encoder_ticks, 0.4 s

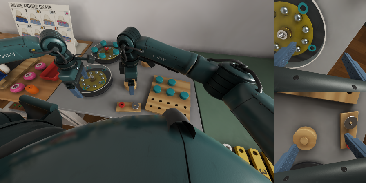R joints 76 -11 -80 75 -107 98 152, 398 143 88, 1 1 -100, -93 -36 -1, 106. L joints 115 89 -122 130 -94 85 152, 314 358 87, 0 0 -100, -94 -35 0, 106. Torso joints 348. Base. Head 17 54. Camera 98 21 466, 56 17 -81, 30 -96 0
2917,1927,1142,2904,834,3163,3779,106,3359,3058,663,3523,983,3012,3772,106,348,0,0,2048,2244,2667

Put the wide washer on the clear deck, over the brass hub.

2917,1925,1141,2900,834,3163,3777,106,3358,3057,663,3520,983,3010,3770,106,348,-39,-35,2015,2243,2667
